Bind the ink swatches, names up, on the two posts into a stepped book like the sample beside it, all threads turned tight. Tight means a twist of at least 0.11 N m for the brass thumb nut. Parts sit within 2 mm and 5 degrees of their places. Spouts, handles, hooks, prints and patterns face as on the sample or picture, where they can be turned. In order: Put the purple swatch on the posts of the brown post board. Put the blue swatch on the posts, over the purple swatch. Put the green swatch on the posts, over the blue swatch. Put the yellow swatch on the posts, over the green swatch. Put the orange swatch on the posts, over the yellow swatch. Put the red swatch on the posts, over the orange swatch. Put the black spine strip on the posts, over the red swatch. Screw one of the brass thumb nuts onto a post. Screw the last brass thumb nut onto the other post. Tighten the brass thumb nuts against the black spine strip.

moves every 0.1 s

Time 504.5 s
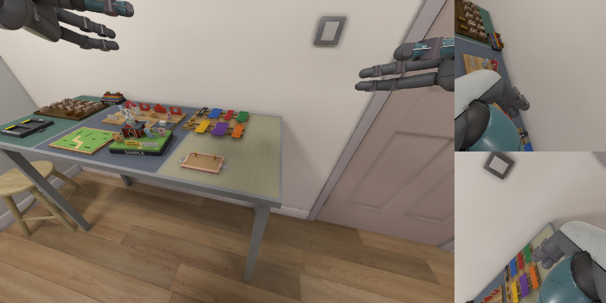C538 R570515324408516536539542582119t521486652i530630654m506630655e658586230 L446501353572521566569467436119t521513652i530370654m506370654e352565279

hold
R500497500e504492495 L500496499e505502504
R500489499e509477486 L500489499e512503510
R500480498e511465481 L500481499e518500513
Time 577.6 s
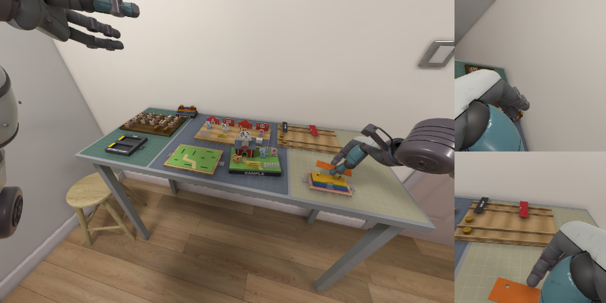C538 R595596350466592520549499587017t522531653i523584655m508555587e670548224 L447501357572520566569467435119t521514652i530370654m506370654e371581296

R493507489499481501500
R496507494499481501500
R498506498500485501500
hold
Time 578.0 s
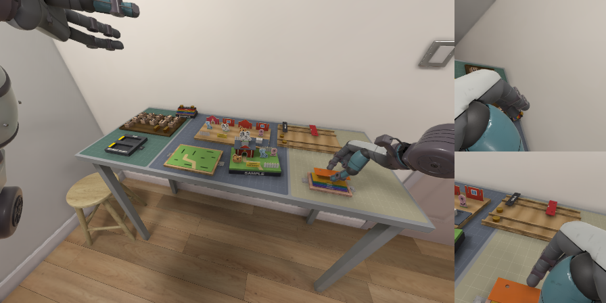C538 R593599347462592511527499596017t522531653i523584655m508555587e671548219 L447501357572520566569467435119t521514652i530370654m506370654e371581296

hold
hold
R501503501501501501500
R502506502
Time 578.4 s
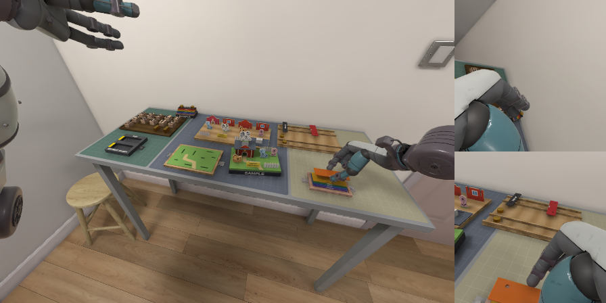C538 R593600347461591512527499596017t522531653i523584655m508555587e671548218 L447501357572520566569467435119t521514652i530370654m506370654e371581296

R502506501501500501500
R501504501
R500504500
R499504500
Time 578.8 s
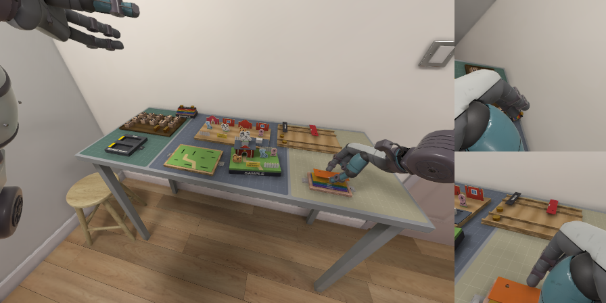C538 R594601347461591512527499596017t522531653i523584655m508555587e671549218 L447501357572520566569467435119t521514652i530370654m506370654e371581296

R500504500
R500503500
R500503500
R500503500
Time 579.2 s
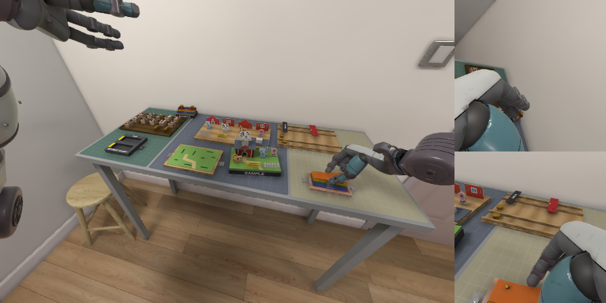C538 R594603347461591512527498596017t522531653i523584655m508555587e671549218 L447501357572520566569467435119t521514652i530370654m506370654e371581296

hold
hold
hold
Rt500501500i500499500
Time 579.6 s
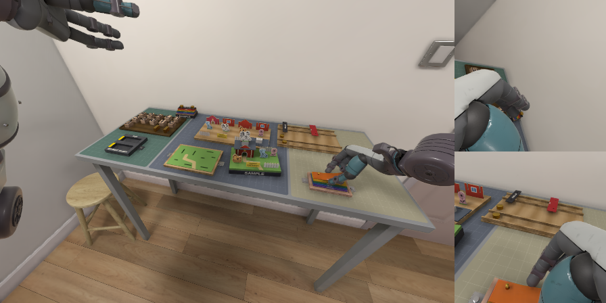C538 R594603347461591513527498596017t522531653i523584655m508555587e671549218 L447501357572520566569467435119t521514652i530370654m506370654e371581296

Rt500499500i500499500
Ri500501500
Rt500499500
Rt500499500i500502500
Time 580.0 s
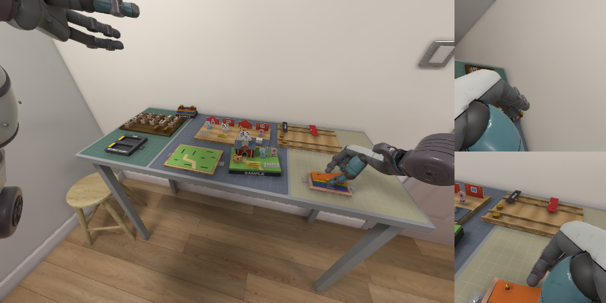C538 R594603347461591513527498596019t522530653i523584655m508555587e671549218 L447501357572520566569467435119t521514652i530370654m506370654e371581296

Rt500499500
Rt500498500i499503500
Rt500498500i499503500m500500502
Rm500500503
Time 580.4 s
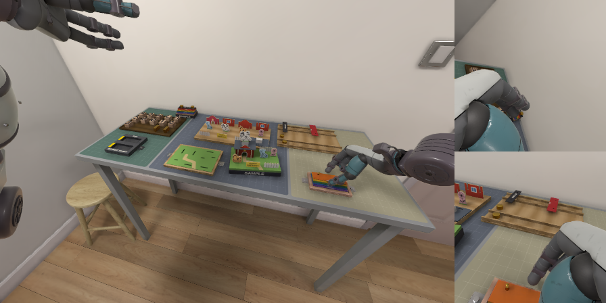C538 R594603347461591513527498596023t522528653i522588655m509555588e671549218 L447501357572520566569467435119t521514652i530370654m506370654e371581296

hold
R500497500m500500503
R500490500
R501486504500505500500m500500502
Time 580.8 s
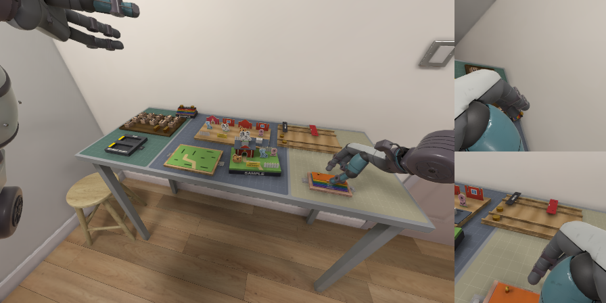C538 R594600348461591513528499596023t522528653i522589655m509554591e671549218 L447501357572520566569467435119t521514652i530370654m506370654e371581296

R503488511500512500500m500500502
R504492521500517500500
R506494530500519500500e494503529
R508496536500519500500
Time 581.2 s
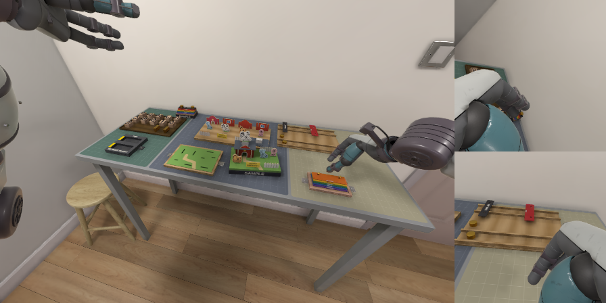C538 R596597358464591522551499586023t522528653i522589655m509554593e669550226 L447501357572520566569467436119t521514652i530370654m506370654e371581296

R509497539500519499500
R509498540500519499500
R509498541501519499500e484506542
R508499541501519499500e483505541
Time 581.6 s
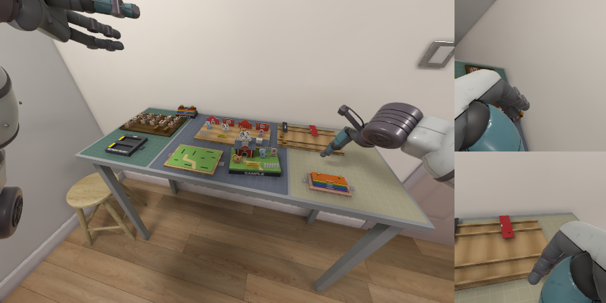C538 R601596376471591531573499568023t522528653i522589655m509554593e664553243 L447501357572521566569467436119t521514652i530370654m506370654e370581296

R508500541500519499500e480505543
R509500542500519499500e477505544
R509500542501519499500e475505543
R508501541501519500500e473505542
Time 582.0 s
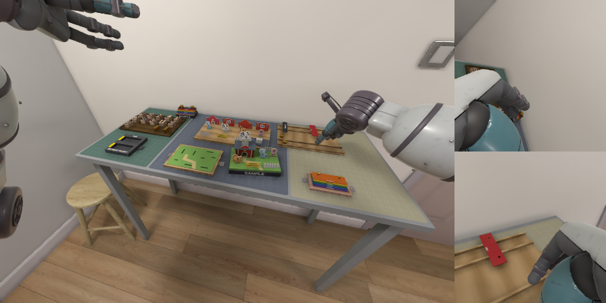C538 R605596394481590538589500545023t522528653i522589655m509554593e654555261 L447501357572521567569467436119t521514652i530370654m506370654e371581296

R508502541501519499500e471504541
R508501542500519499500e467502543
R508502542500519499500e464502542
R508503542501519499500e460501543
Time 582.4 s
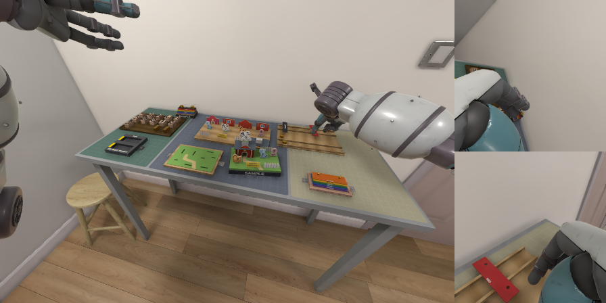C538 R610597412491590542598500519023t522528653i522589655m509554593e641556279 L447501357572521567569467436119t521514652i530370654m506370654e371581296

R508504542501519499500e456499543
R507505538501519499500e454499541
R505505532501519499500e454498537
R504506523500519499500
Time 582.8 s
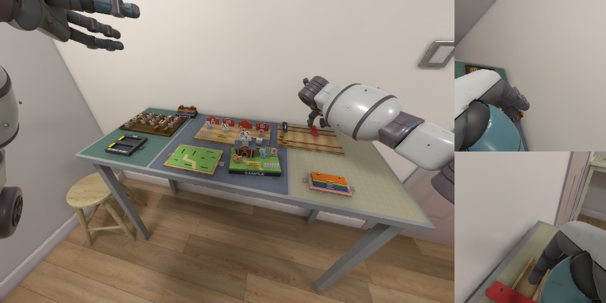C538 R613599427503590543600501491023t522528653i522589655m509554593e622556296 L447501357572521567569467436119t521514652i530370654m506370654e371581296

R502506516500519499500
R500505509501515499500
R499502504
R501501501500502499500
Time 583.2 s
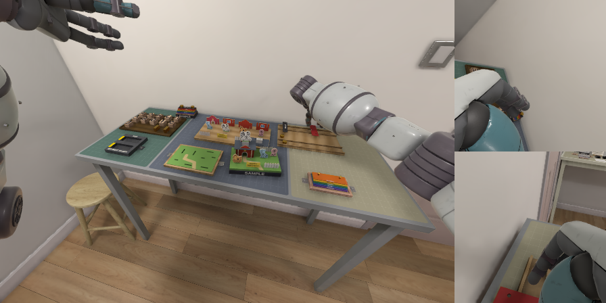C538 R614600431511590542597500474023t522528653i522589655m509554593e609555304 L447501357572520566569467436119t521514652i530370654m506370654e371581295

R501500500
hold
R499504500i500498500
R499510499t500503500i501494499m500500499
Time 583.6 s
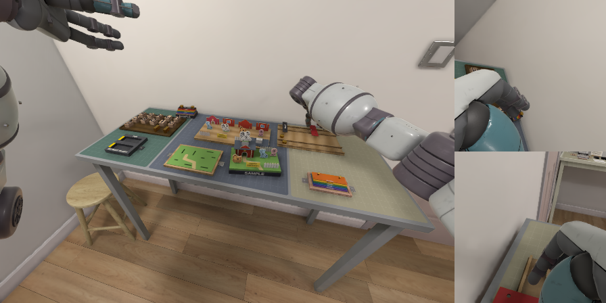C538 R614602431511590541597500474023t522528653i522588655m509554593e609556304 L447501357572520566569467435119t521514652i530370654m506370654e371581296

R499514498500501500500t500500501i500498500m500501500
R500514499t500501500i500498499m500501500
R500510500i500502500m500500501
Ri500501500
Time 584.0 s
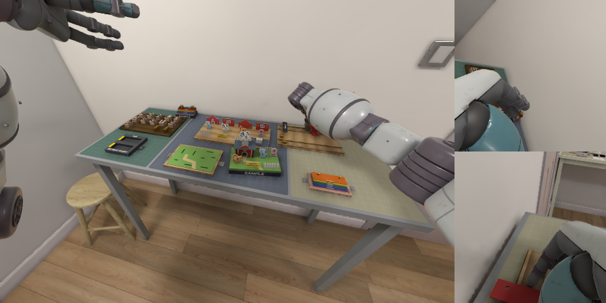C538 R614607430512590541596500473021t522529653i523586654m509555593e608559304 L447501357572520566569467435119t521514652i530370654m506370654e371581296

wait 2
R500500500
Rt499502500i500497500
Rt499504500i500496500
Ri501495500
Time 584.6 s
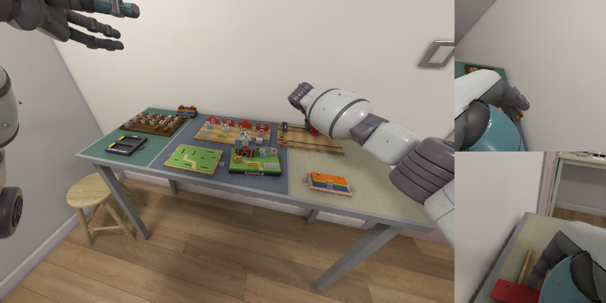C538 R614606430512590541596500473017t521532653i523583655m509554593e608559304 L447501357572520566569467435119t521514652i530370654m506370654e371581296

Rt500503500i500496500
Rt501500500i499500500
Rt500502500i500498500m500500498
R500495500m500500496
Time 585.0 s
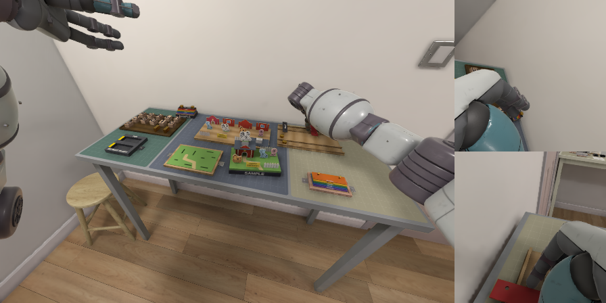C538 R614606430512590541596500473014t521533653i523581655m509554592e608559304 L447501357572520566569467435119t521514652i530370654m506370654e371581296

R500487500t500502500i500497500
R500482497500496500500t500503499i500497499m500500496e512490495
R499482491500488500500e530492484
R498485481500483500500i500497499m500500498e544497473
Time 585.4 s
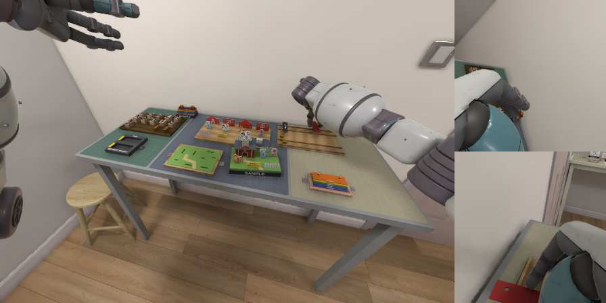C538 R613599428507590543599499484013t521534653i523580655m509555588e614556301 L447501357572520566569467435119t521514652i530370654m506370654e371581295

R496488471500481501500e550500466
R494491463500480501500e551501461
R492493460500480501500m500500499e547500460
R491495458499481501500e543500458
